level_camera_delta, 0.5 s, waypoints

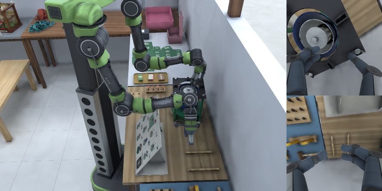R 204 1065 871, 0 100 0, -1 0 100, 30, tips 0 -24 129, 12 23 131, -12 23 131. L 334 1063 1372, -5 100 -5, 69 7 72, 71, tips 0 44 145, 12 -44 146, -12 -44 146. Base. Camera 1327, -2 65 76, 100 4 0

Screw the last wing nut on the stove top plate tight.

R500500500500500500501t500500500i500501500m500500500 L490500504500500500498t500500500i500500501m500500500 B500500500
